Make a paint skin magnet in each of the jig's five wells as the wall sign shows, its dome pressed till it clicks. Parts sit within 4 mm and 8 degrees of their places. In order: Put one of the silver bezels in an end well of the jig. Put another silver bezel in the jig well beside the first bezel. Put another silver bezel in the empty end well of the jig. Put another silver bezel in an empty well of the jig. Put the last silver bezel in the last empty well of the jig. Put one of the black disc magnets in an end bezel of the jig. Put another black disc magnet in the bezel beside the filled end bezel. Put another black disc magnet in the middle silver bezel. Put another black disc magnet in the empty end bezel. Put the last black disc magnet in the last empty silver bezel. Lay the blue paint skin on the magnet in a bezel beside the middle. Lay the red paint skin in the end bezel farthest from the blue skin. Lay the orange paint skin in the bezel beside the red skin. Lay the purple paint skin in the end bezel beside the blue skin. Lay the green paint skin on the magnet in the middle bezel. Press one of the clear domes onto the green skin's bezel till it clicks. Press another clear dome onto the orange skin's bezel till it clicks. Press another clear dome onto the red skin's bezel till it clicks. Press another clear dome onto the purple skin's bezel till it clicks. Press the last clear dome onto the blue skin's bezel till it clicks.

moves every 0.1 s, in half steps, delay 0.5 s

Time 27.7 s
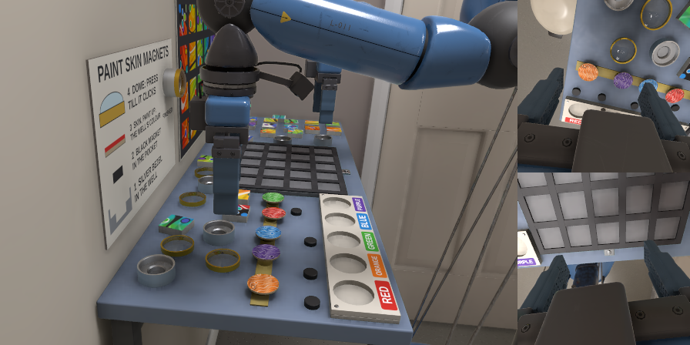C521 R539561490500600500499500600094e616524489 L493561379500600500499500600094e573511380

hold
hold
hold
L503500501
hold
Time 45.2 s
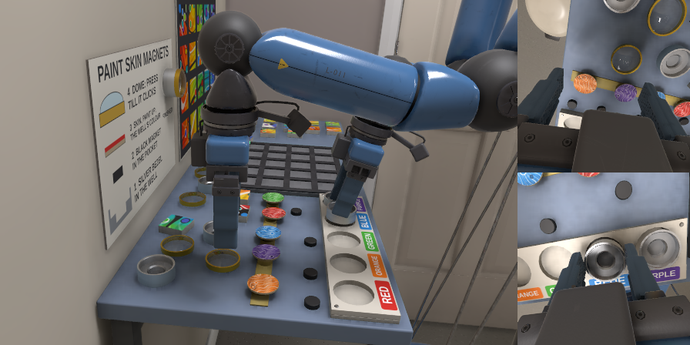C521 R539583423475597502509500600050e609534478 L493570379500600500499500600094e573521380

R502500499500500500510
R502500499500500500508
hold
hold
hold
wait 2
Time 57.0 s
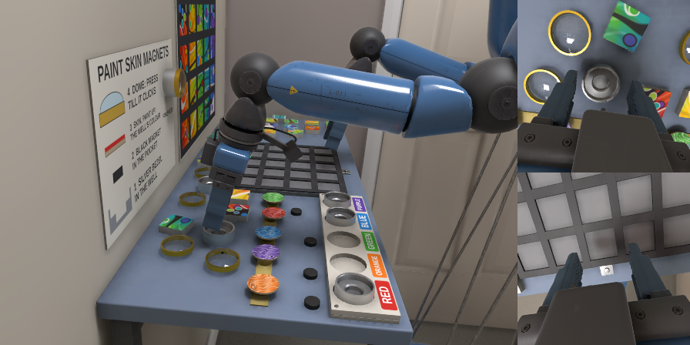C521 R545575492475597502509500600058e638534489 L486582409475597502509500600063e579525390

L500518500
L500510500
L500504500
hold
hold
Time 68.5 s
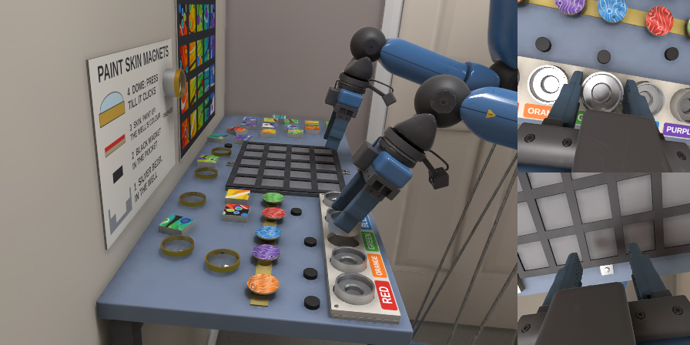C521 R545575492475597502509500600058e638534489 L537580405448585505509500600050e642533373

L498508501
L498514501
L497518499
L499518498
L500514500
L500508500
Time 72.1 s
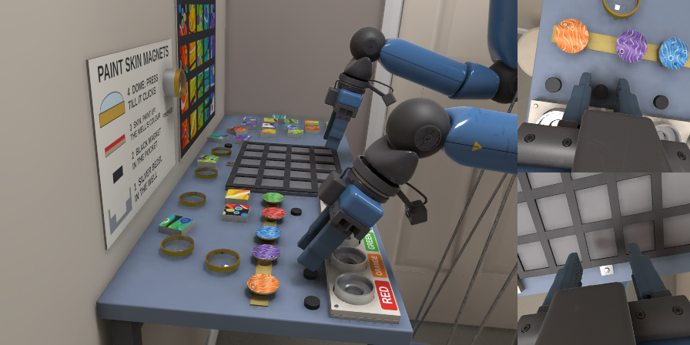C521 R545575492475597502509500600058e638534489 L521584383448585505509500600031e632535382

L500514500
L500514500
L500514500
L500512500
L500506500
hold
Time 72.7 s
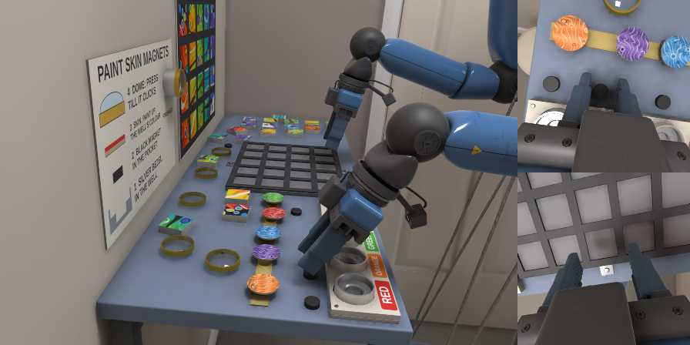C521 R545575492475597502509500600058e638534489 L521586384448585505509500600031e632535381

L500502500
L500502500500500500483
hold
hold
hold
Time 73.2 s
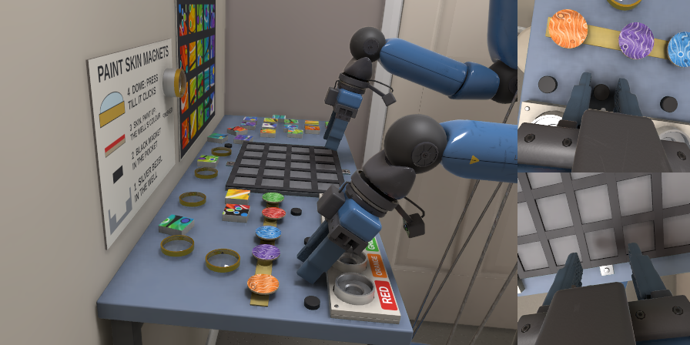C521 R545575492475597502509500600058e638534489 L521589384448585505509500600031e632535381

hold
hold
L502494499500500500494
L502484499
L505468496
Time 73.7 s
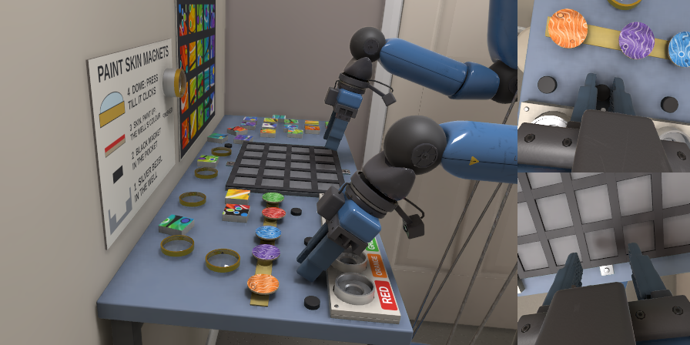C521 R545575492475597502509500600058e638534489 L521589384448585505509500600019e632535381

L513452487
L525452475
L541468459
L547486453
L541498459
L528506470
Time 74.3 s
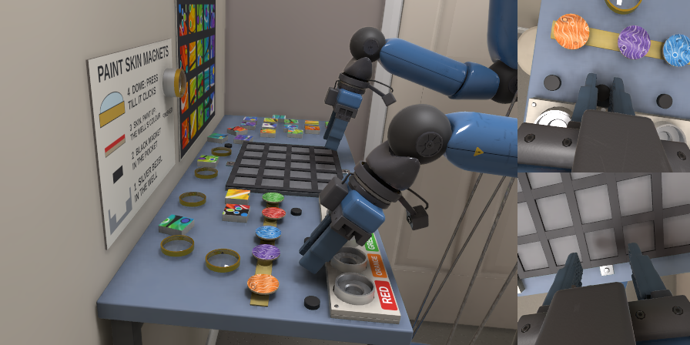C521 R545575492475597502509500600058e638534489 L523583382448585505509500600019e633535382

L517510482
L508508491
hold
hold
hold
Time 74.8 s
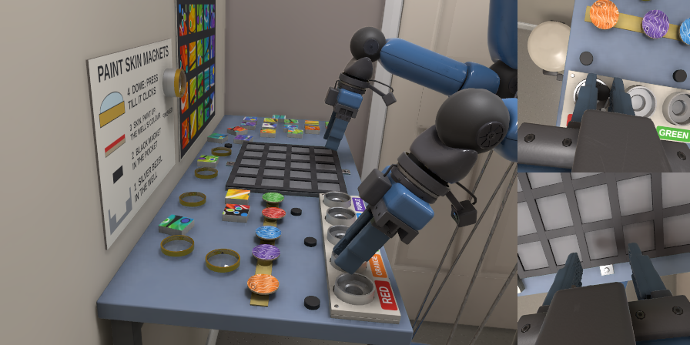C521 R545575492475597502509500600058e638534489 L533579372447585505509500600019e642533386

L500506500
L500514500
L500516500
L502516499
L502512499
L500506500499500498510
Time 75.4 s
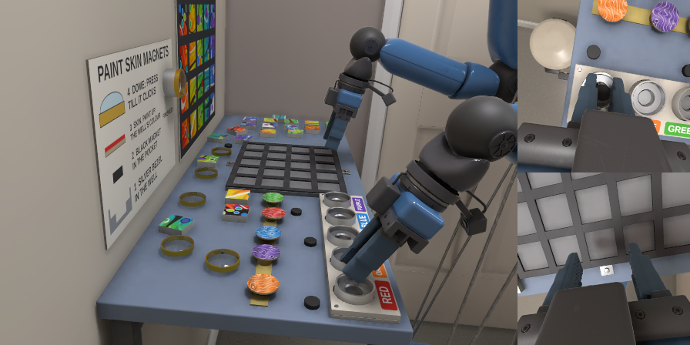C521 R545575492475597502509500600058e638534489 L534580371448585505509500600019e643533386

L500502500499500498504
hold
hold
hold
hold
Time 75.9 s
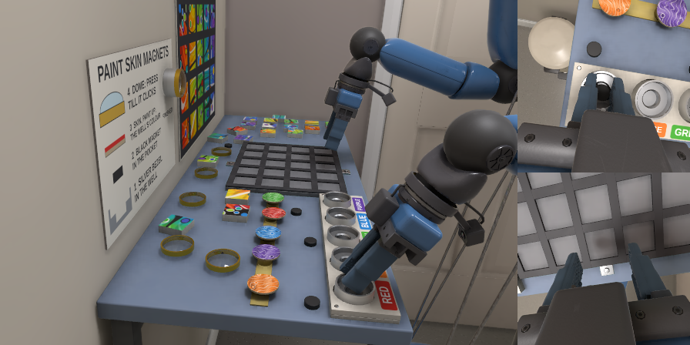C521 R545575492475597502509500600058e638534489 L534584370448585505509500600019e642533386

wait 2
L498486501
L493474498
L468474492
L441482486500500500508
L436500485
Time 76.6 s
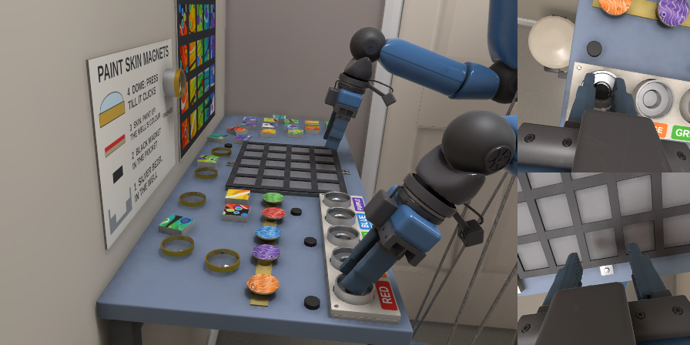C521 R545575492475597502509500600058e638534489 L534584370448585504509500600023e642533386

L448520490
L471524495
L491520497
hold
hold
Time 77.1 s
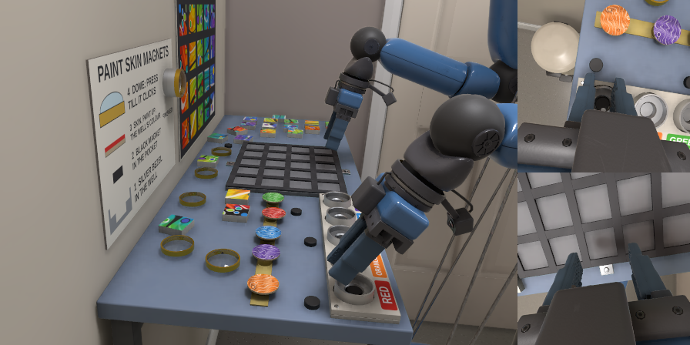C521 R545575492475597502509500600058e638534489 L525579369448585504509500600023e632535384

hold
L500502500
hold
L500506500
L500510500
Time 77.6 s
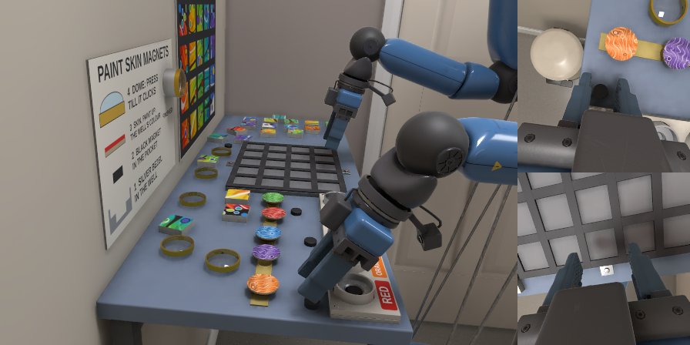C521 R545575492475597502509500600058e638534489 L520584367448585504509500600031e628535383

L500514500
L500514500
L500514500
L500512500
L500506500
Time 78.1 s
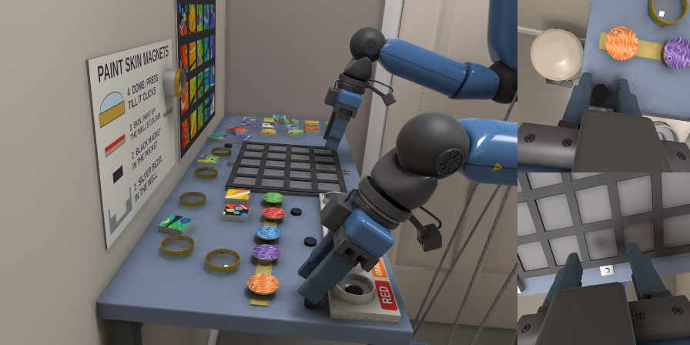C521 R545575492475597502509500600058e638534489 L520586367448585504509500600031e628535383

L500502500
hold
L500500500500500500483
hold
hold
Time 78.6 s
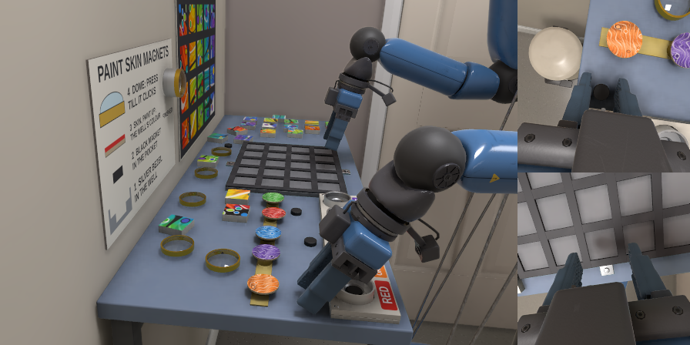C521 R545575492475597502509500600058e638534489 L520589367448585504509500600031e628535383

hold
hold
hold
L502494499500500500494
L502480499
L508464512
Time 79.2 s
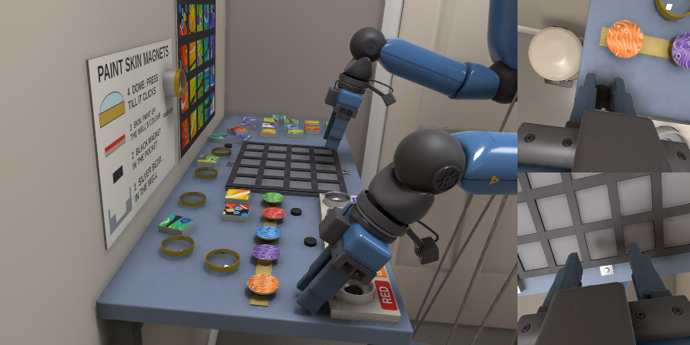C521 R545575492475597502509500600058e638534489 L520589367448585504509500600019e628535383

L522450528
L537454549
L549472566
L553490569
L545500559
L531506542
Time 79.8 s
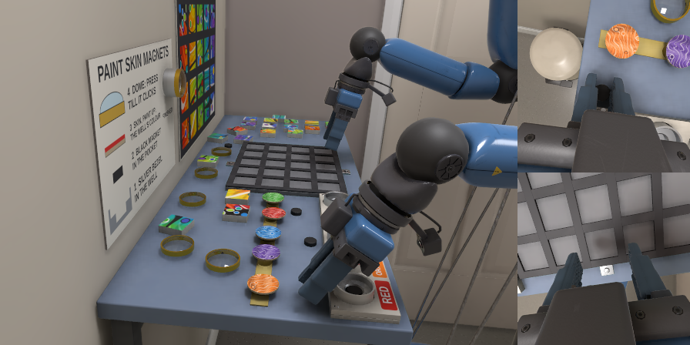C521 R545575492475597502509500600058e638534489 L521584369448585504509500600019e631535383

L517510526
L509508514
hold
hold
hold
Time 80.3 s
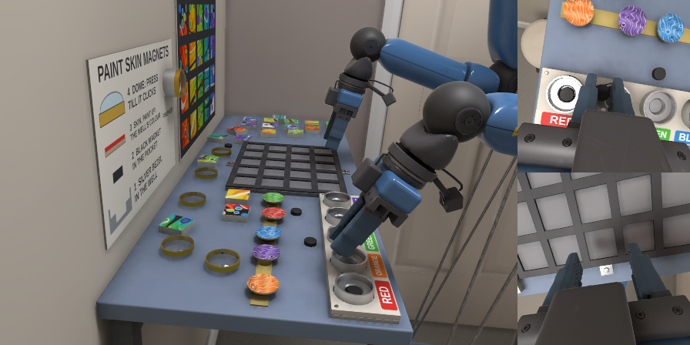C521 R545575492475597502509500600058e638534489 L534579385448585504509501600019e645532380

L500506500
L501514502501500502500
L499516503
L500516500
L500512500
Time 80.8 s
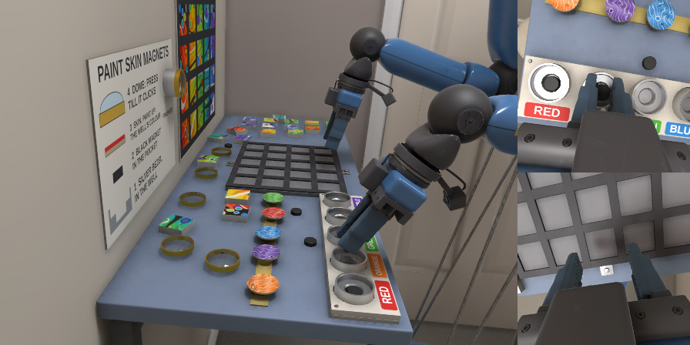C521 R545575492475597502509500600058e638534489 L536580388448585504509500600019e646532380

L500508500500500500510
L500502500500500500504
hold
hold
hold
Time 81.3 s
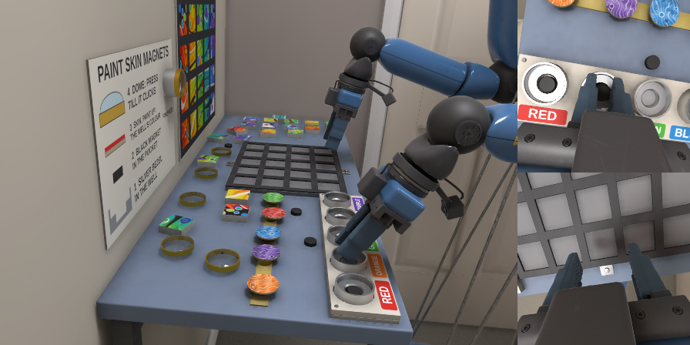C521 R545575492475597502509500600058e638534489 L535584388447585505509500600019e646532380

hold
L500490500
L499480503
L489474518
L475474538500500500508
L463484554
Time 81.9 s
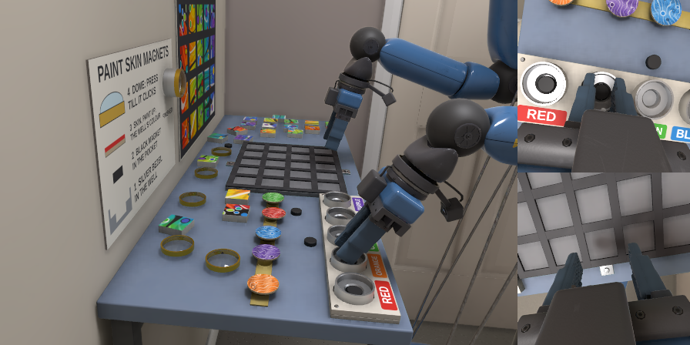C521 R545575492475597502509500600058e638534489 L535584388447585505509500600023e646532380

L458496563
L464502556
L473506545
L484508528
L492506513
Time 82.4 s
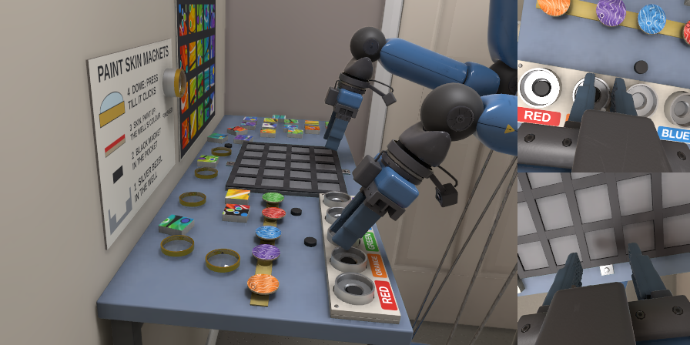C521 R545575492475597502509500600058e638534489 L532579394447585505509500600023e640534378

L497504505
hold
hold
hold
L498506501
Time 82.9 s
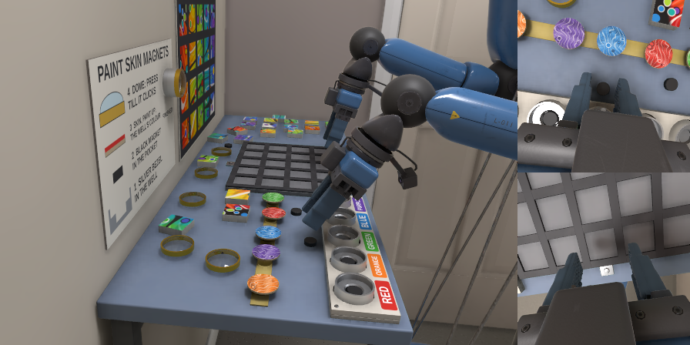C521 R545575492475597502509500600058e638534489 L524580406448585504509500600031e630535378

L498514501
L498520501
L500524500
L500524500
L500520500
L500516500
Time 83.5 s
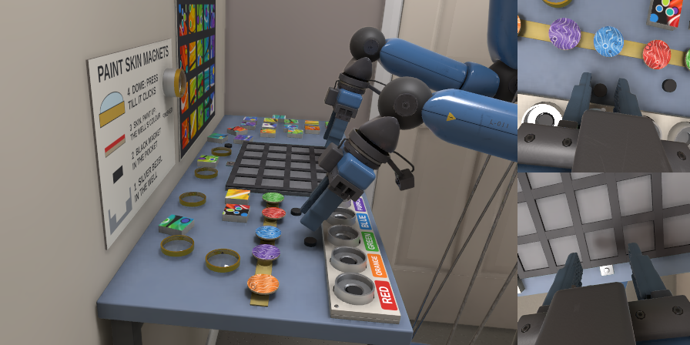C521 R545575492475597502509500600058e638534489 L523582406447585505509500600031e630535378

L500512500
L500508500
L500504500
hold
hold
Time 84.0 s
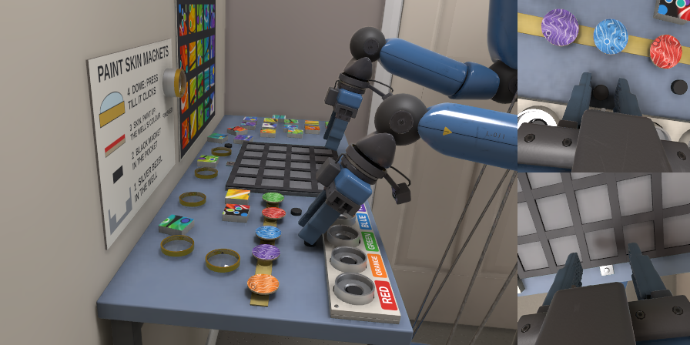C521 R545575492475597502509500600058e638534489 L523588406447585505509500600031e630535378

L500500500500500500483
hold
hold
hold
L500496500
L502486499
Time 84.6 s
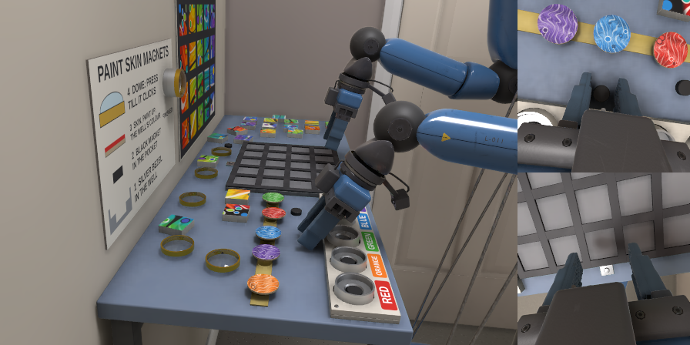C521 R545575492475597502509500600058e638534489 L523589406447585505509500600031e630535379

L504472501500500500493
L518454498500500500504
L535444497
L549464496
L555490494
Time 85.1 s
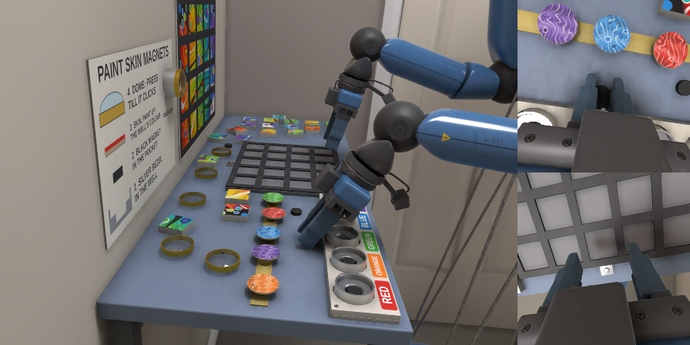C521 R545575492475597502509500600058e638534489 L523589406447585505509500600019e630535378

L543506496
L523510499
L508508499
hold
hold
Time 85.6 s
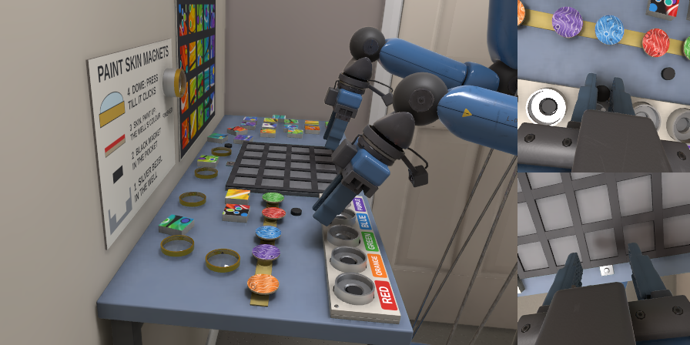C521 R545575492475597502509500600058e638534489 L532579406447585505509500600019e639533375

hold
L500506500
L500512500
L498516501
L498516501
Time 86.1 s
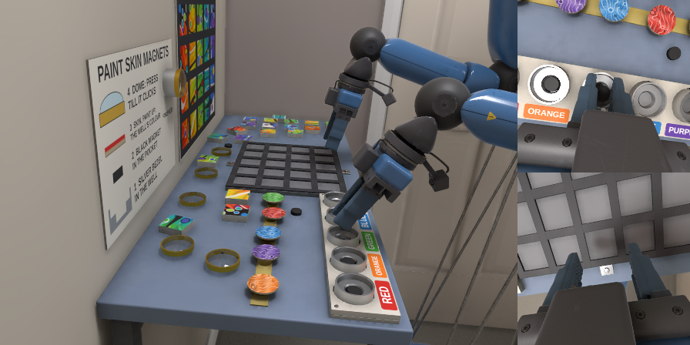C521 R545575492475597502509500600058e638534489 L536580405447585505509500600019e642533373

L500512500
L502506499499500498510
L500502500499500498504
hold
hold
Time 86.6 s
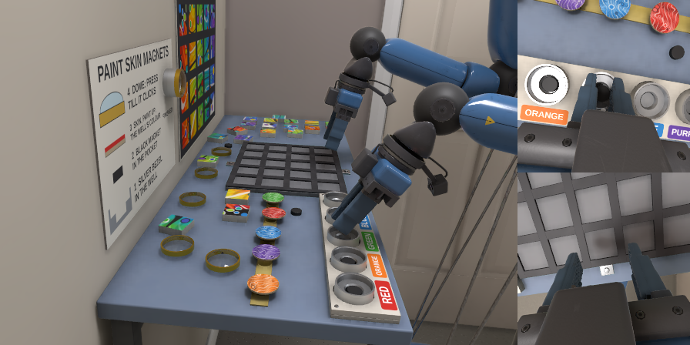C521 R545575492475597502509500600058e638534489 L536583405447585505509500600019e642533373

hold
hold
hold
R489498506501500502470 L501488497
R473496515501500504500 L501474496
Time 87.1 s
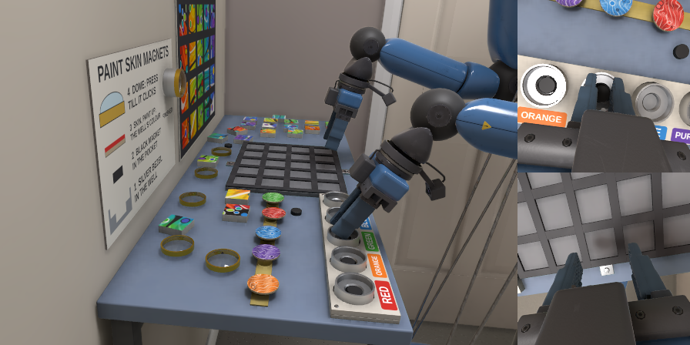C521 R545575492475597502509500600058e638534489 L536585405448585504509500600022e641533374

R451496529502500506500 L499456484
R431498540501500508500 L496444468500500500530
R419500548501500510500 L494456445
R413500550502500512500 L494478426
R411498551503500514500 L493490429
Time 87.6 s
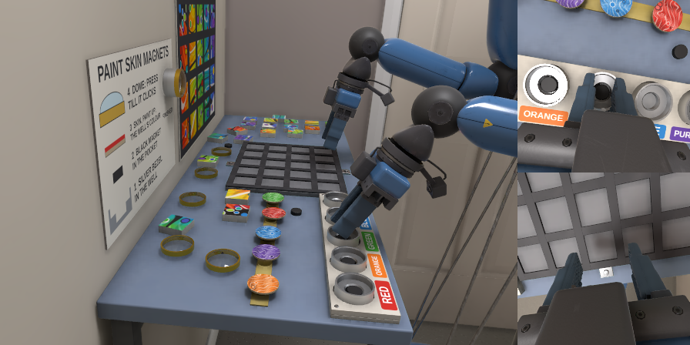C521 R543575494474596502509500600058e636534488 L536582405448585504509500600023e641533374

R412498553502500512500 L496498442
R412498553500500513500 L497506467
R412498553500500513500 L499514490
R411498551502500512500
R413500550502500512500 L500504500
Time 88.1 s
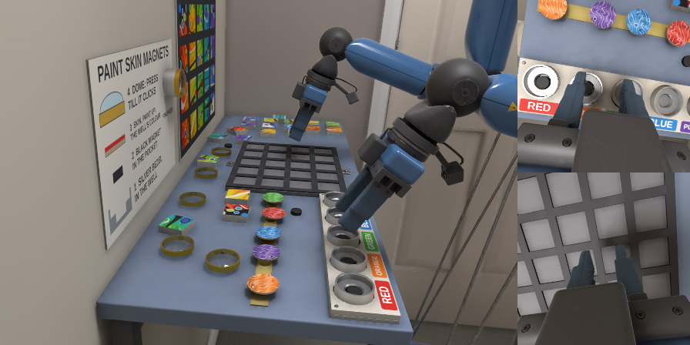C521 R520575507465593503509500600028e618535490 L535572390448585505509500600053e644532379

R415506549502500512500
R420514546502500512500
R438528535501500510500
R461540523501500508500
R482536510
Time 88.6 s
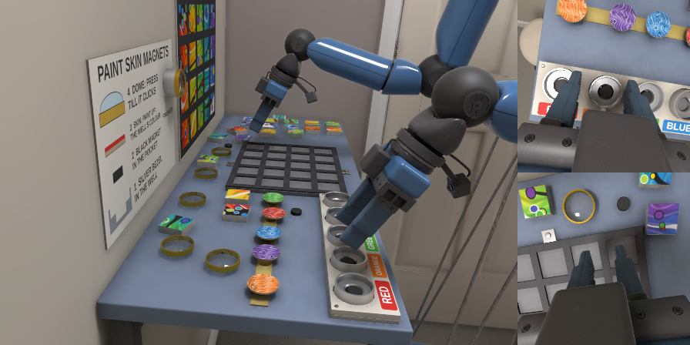C521 R496575521455589504508500600028e598533496 L535574385448585505509500600053e645532381

R494526502
hold
hold
R502500499
hold
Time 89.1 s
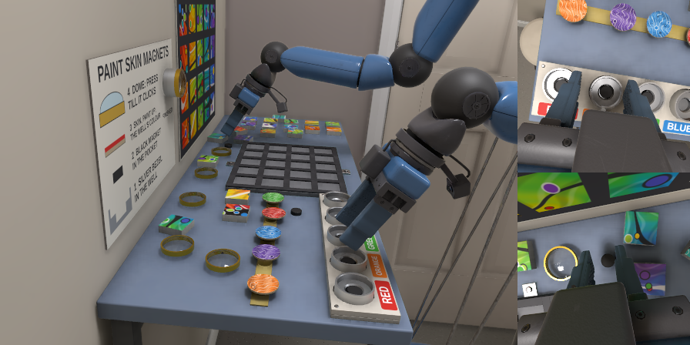C521 R481582530448585504508500600028e587529501 L535575385448585504509500600053e645532381

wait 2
R500504500
R500510500
R500514500
R500516500
R500514500
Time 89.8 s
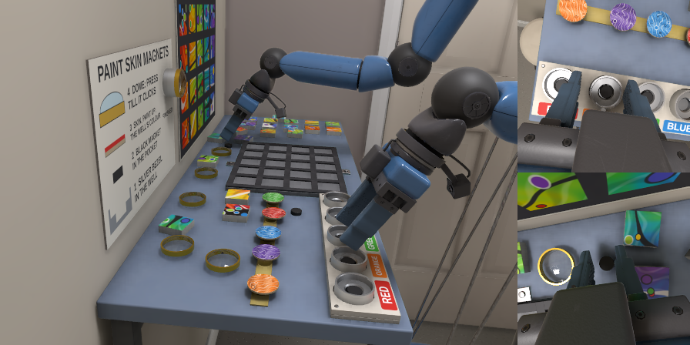C521 R481584530448585504508500600028e587529501 L535574385448585504509500600053e645532381

R500510500
R500508500
hold
hold
R500500500500500500486
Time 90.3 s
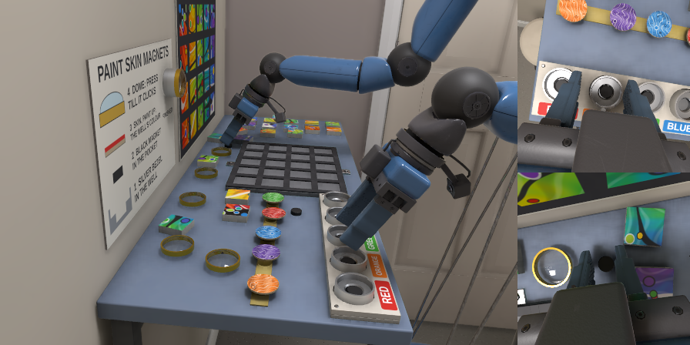C521 R481588530448585504508500600028e587528501 L535574385448585504509500600053e645532381

hold
hold
hold
R500496500
R502486499
R504472494500500500494
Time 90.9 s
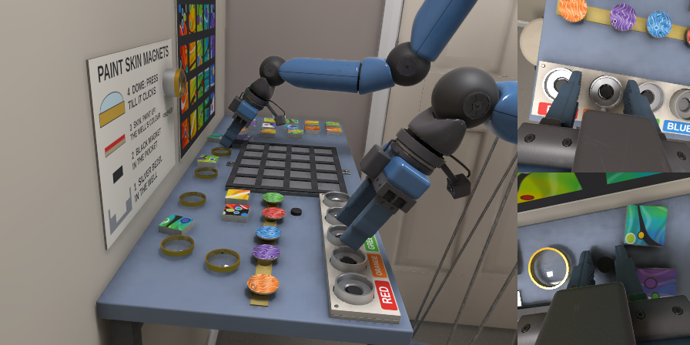C521 R481589530448585504508500600021e586528501 L535574385448585504509500600053e645532381

R515456476
R530448456
R544462435
R551484420
R556496414
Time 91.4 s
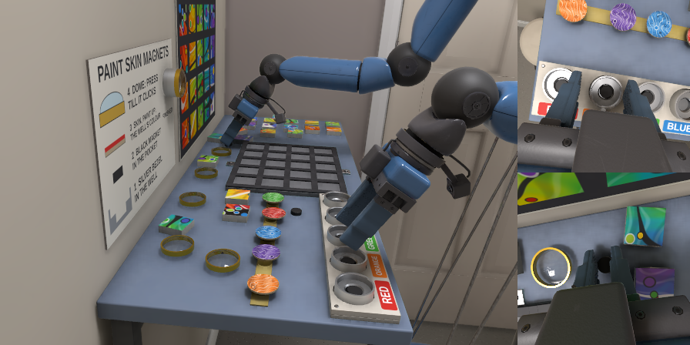C521 R481586530448585504508500600019e587529501 L535575385448585504509500600053e645532381

R557500413
R557502413
R556502414
R556500414
R556500414
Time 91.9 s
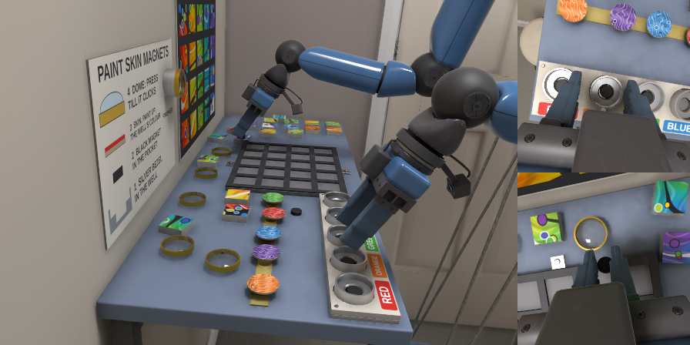C521 R493578511448585505509500600019e602534493 L535574385448585504509500600053e645532381

R556502414
R556502414
R556500416
R556500414
R556500414
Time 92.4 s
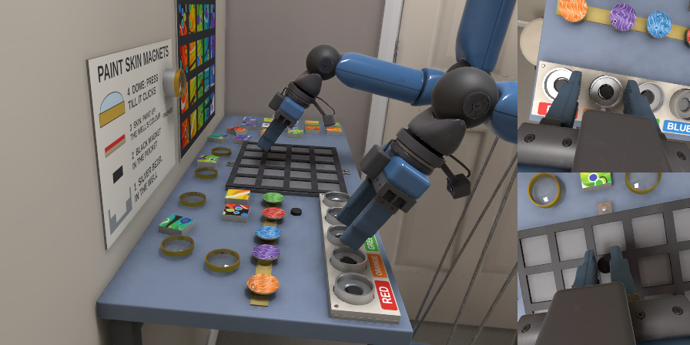C521 R509578487448585505509500600019e619535489 L535574385448585504509500600053e645532381

R556500414
R554502415
R552502417
R545504428
R537506441
